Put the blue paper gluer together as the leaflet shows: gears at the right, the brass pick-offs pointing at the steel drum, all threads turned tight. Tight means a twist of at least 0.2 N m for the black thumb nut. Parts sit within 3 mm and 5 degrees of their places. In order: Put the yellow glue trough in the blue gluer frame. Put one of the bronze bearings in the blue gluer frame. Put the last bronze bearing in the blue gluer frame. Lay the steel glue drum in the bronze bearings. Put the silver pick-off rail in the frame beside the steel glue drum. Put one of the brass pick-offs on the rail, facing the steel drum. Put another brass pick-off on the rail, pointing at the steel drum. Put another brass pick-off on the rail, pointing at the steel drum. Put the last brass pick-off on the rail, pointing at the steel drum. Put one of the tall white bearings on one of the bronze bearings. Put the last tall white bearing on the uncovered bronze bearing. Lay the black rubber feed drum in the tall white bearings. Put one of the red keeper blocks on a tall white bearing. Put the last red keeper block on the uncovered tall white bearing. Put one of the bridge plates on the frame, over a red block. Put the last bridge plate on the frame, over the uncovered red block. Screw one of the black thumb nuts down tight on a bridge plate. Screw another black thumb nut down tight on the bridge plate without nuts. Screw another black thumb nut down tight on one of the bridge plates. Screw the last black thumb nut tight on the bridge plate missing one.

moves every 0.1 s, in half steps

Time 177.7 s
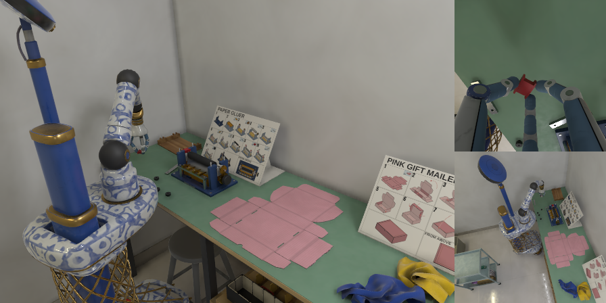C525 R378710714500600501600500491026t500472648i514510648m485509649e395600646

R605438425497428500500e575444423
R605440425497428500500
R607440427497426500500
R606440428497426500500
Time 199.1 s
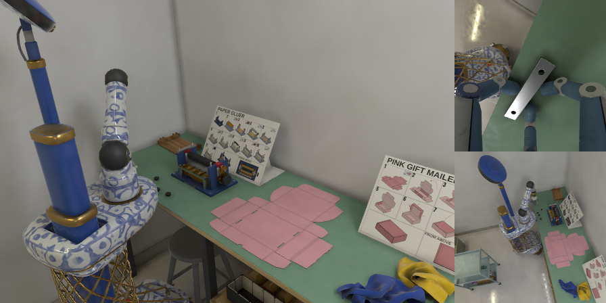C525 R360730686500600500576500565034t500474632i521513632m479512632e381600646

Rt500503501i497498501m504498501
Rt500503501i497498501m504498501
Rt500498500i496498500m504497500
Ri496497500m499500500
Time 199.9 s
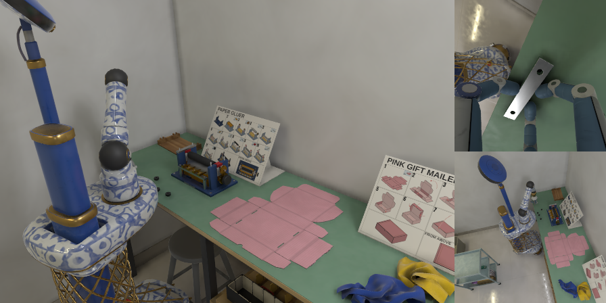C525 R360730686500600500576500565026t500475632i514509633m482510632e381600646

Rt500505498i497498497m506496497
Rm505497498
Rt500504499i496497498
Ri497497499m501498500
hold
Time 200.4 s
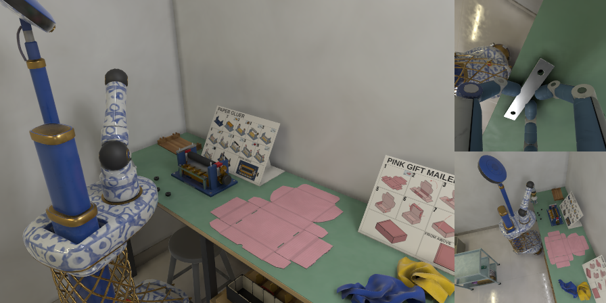C525 R360730686500600500576500565021t500476632i512509631m486509631e381600646

Ri499496499m501498499
R501498498
R507488497500498500500
R517476493500494500500
R543456484500482500500
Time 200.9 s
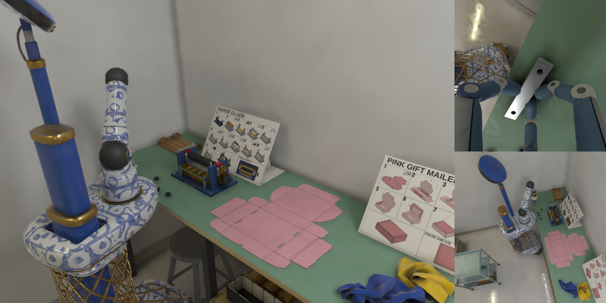C525 R361728686500600500576500565021t500476633i512509632m486509632e383598644

R570440474499472502500
R594434464499464502500
R611432459499458502500
R618430456498454499500m500497499
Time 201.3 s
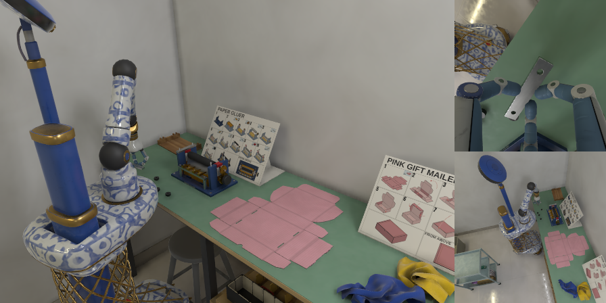C525 R381714678500600501556500583021t500476633i512509632m486509632e397587631

R618430456498454499500
R616430458497454500500
R618432456499454502500
R620438456500452500500
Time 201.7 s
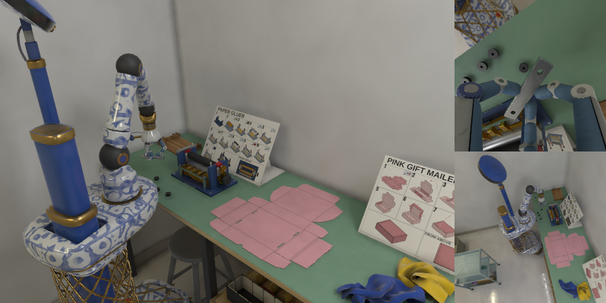C525 R403701670500600501529500596021t500476633i512509632m486509632e406579611

R621446454498452499500t500505498i500496499m500498500
R626462455498450499500
R630478453500450500500
R634488451500448500500e547506469
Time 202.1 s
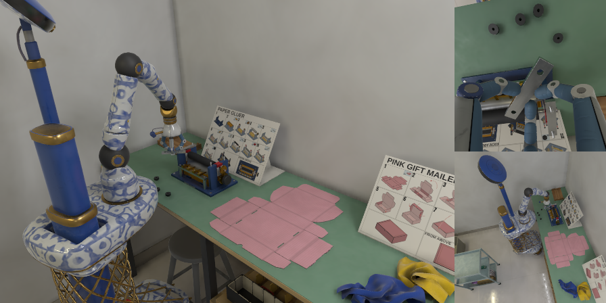C525 R432691658499600501488499599021t500477633i513509632m486509632e409576600

R635494449500448497500e556512474
R637496450500448497500
R634496451500448497500
R624500454500452497500
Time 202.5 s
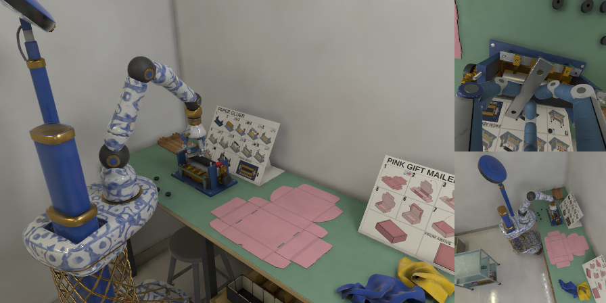C525 R461689648500600500451499587021t500477633i513509632m486509632e422580594

R611504459501458498500t500505497m499497499
R578508470501470498500
R547510482500482497500
R520506492
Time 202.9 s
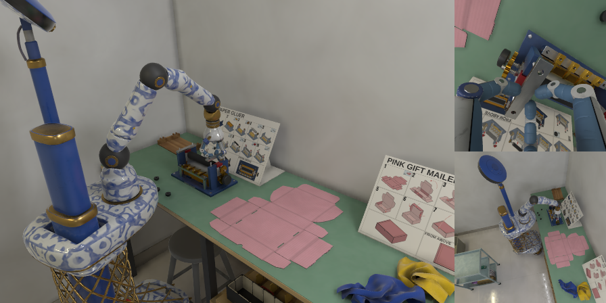C525 R477690641499600501433499575021t500477632i513509632m485509632e432585590

R507502497498498499500
hold
hold
R499500502501500498500
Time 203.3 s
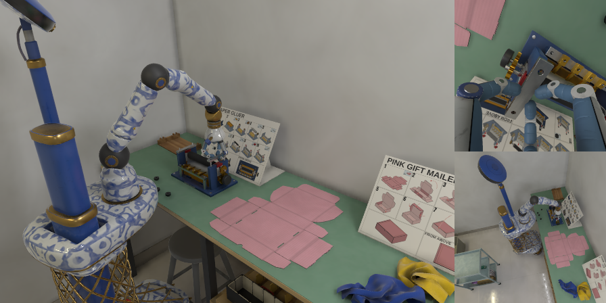C525 R479691641500600500432500573021t500477632i513509632m485509632e432585591

R499502502504500501500
R498502503507502500500
R500506503
R499508502
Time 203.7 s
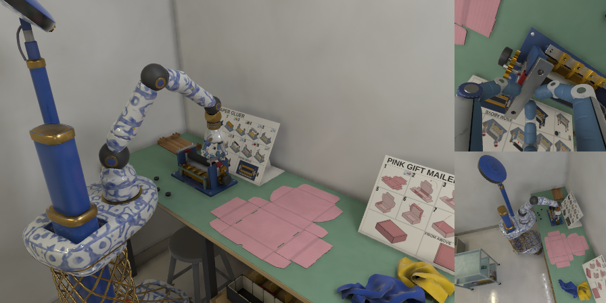C525 R479692641500600503432498574021t500477632i513509632m485509632e432585590

R500510500502500501500
R500510500
R500510500
R498510499
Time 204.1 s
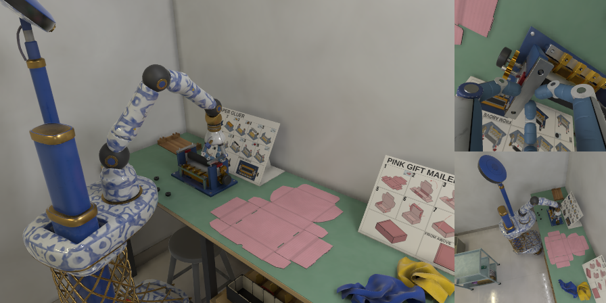C525 R479694641500600504432497574021t500477632i513509632m485509632e434586590

R498510499
R500510500
R502510501
R500510500
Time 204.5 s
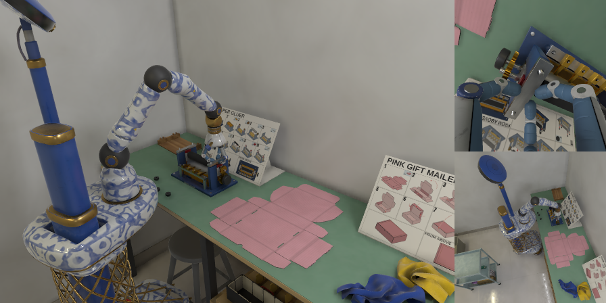C525 R479697641500600504432497574021t500477632i513509632m485509632e435587590

R500510500
R500510500
hold
hold
R500500500
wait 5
Rt500502499i500498499m500498500
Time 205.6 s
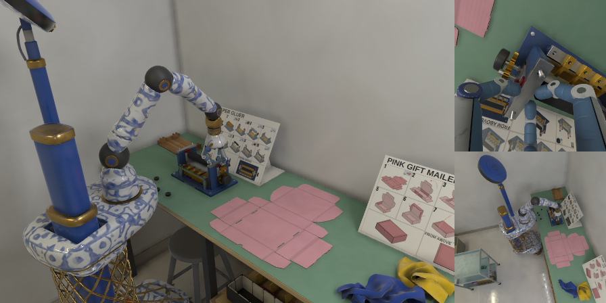C525 R479698641500600504432497574021t500477632i512509632m485509632e435587591

R500502500t500501500i500499500m500499500
Rt500499500i501500500m499500500
Rt500498500i502501500m498501500
Rt500497500i503501500m497501500
Rt500497500i503502500m497502500
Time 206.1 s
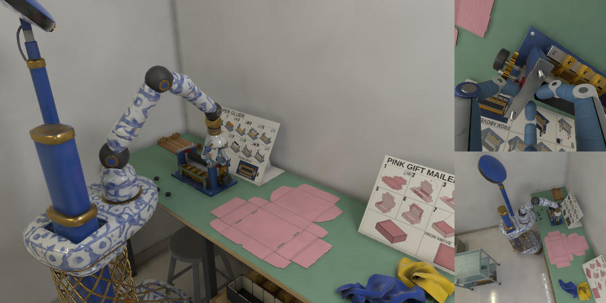C525 R479698641500600504432497574026t500475631i514510632m483510632e435587591

Rt500492501i511506500m491505500
Rt500489503i512506501m490505501
Rt500494502
Rt500501500
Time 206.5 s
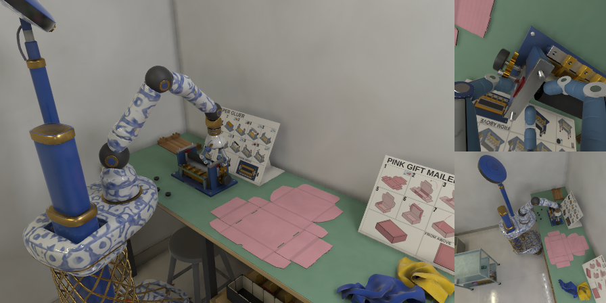C525 R479698641500600504432497574047t500466634i526515633m474515632e436587591

hold
Ri501500500
hold
hold
R500494500
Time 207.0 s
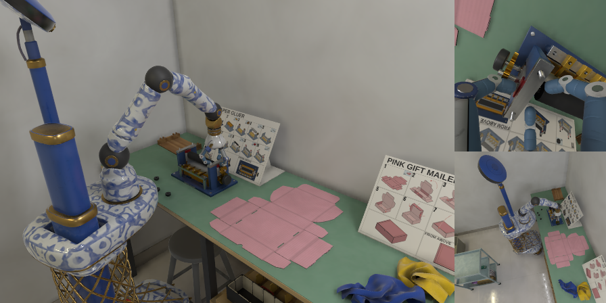C525 R479698641500600504432497574046t500469633i527516633m473515633e436587591

R500484500
R500468500
R500454500
R500454500
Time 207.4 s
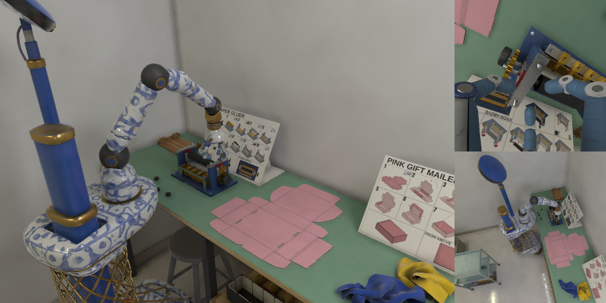C525 R479691641500600504432497574046t500469633i527516633m473515633e432585590

R498466499
R500480500
hold
hold
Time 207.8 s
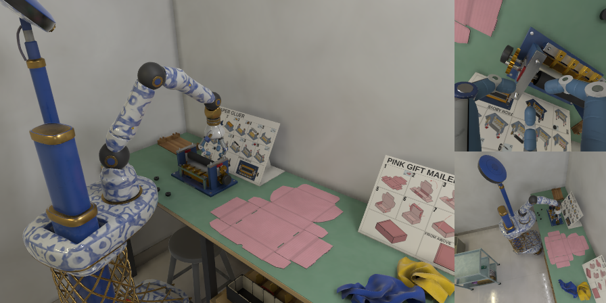C525 R479687641500600504432497574046t500469633i527516633m473515633e430583589

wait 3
Rt500493506i506503506m494504506
Rt500478514i521512514m479512514
Rt500460514i533519514m467519514
Rt500460507i536521507m464521507
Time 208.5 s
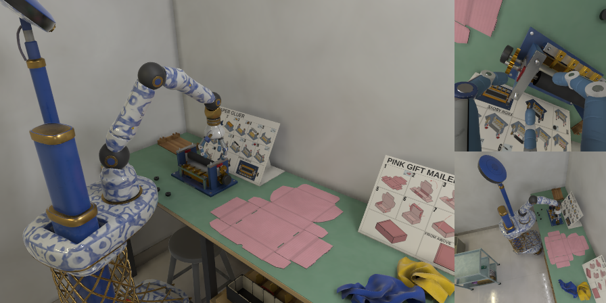C525 R479687641500600504432497574075t500455644i539523643m461523643e430583589

hold
Rt500486498i513507498m487508498
Rm495503499
Ri502501500
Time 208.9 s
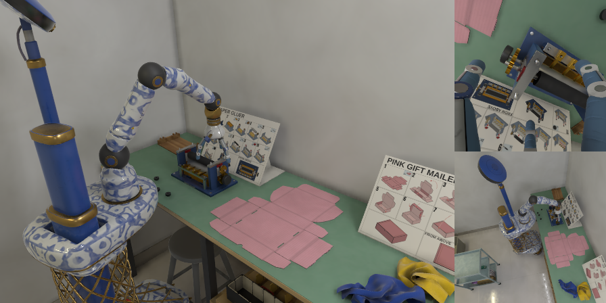C525 R479687641500600504432497574142t500418647i570540646m430541646e430583589

hold
Rt500507500i496498500m504498500
R497496500500498500500t500513500i491495500m509495500
R490492503500494500500t500512500i490494500m510494500
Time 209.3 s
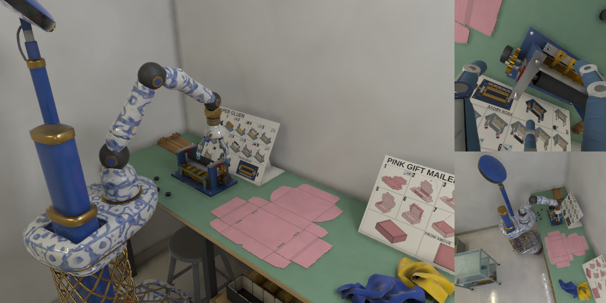C525 R478687641500600504432497573137t500425647i566538647m433539647e430583589

R475490507500484500500t500509500i490495500m510494500
R460490511500472500500t500506500i490494500m510494500
R450494515498464499500t500505500i490494500m510494500
R442496520500460497500t500505500i490494500m510494500
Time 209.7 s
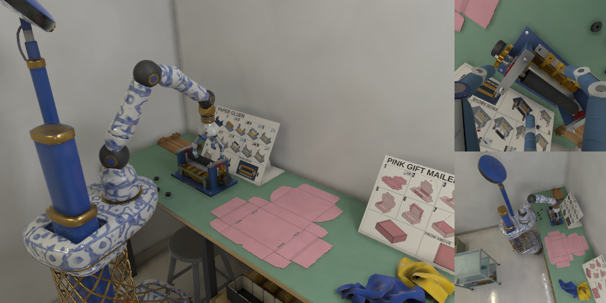C525 R472685643500600504422497562113t500434647i555532647m444532647e426581589

R437498519500458500500t500506500i490494500m510494500
R437498519500456500500t500507500i490494500m510494500
R440500518500456500500t500508500i490494500m510494500
R437500519500456500500t500508500i490494500m510494500
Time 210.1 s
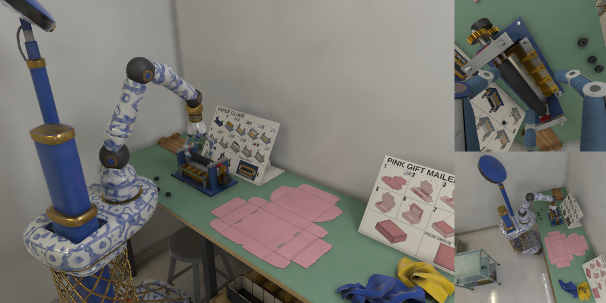C525 R457685648500600503405499531087t500443647i542524647m458524647e420578590

R437500519500458500500t500509500i490494500m510494500
R437500519500458500500t500509500i489494500m511494500
R440500518500458500500t500509500i489494500m511494500
R440500518500456500500t500512500i490495500m510494500
